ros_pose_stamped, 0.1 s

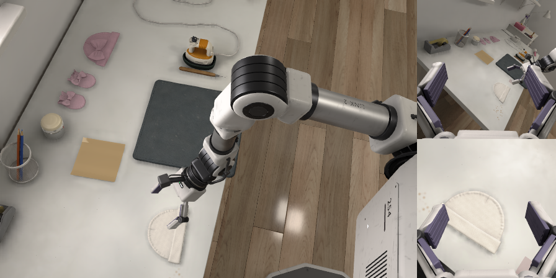R 583 -100 109, 51 41 -76, 63 -78 0, 96. L 614 358 360, 53 -85 -7, -75 -50 43, 96. Camera 441 356 1229, 5 -53 -85, -97 -22 7
right_pose: {position: {x: 0.5828, y: -0.1005, z: 0.1094}, orientation: {x: -0.884, y: -0.314, z: -0.328, w: 0.116}}
right_gripper: {position: 0.0960}
left_pose: {position: {x: 0.6137, y: 0.3576, z: 0.3597}, orientation: {x: 0.702, y: -0.207, z: 0.508, w: 0.454}}
left_gripper: {position: 0.0960}

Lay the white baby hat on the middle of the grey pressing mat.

right_pose: {position: {x: 0.5774, y: -0.1024, z: 0.0976}, orientation: {x: -0.896, y: -0.292, z: -0.317, w: 0.105}}
left_pose: {position: {x: 0.6136, y: 0.3577, z: 0.3597}, orientation: {x: 0.701, y: -0.208, z: 0.509, w: 0.454}}
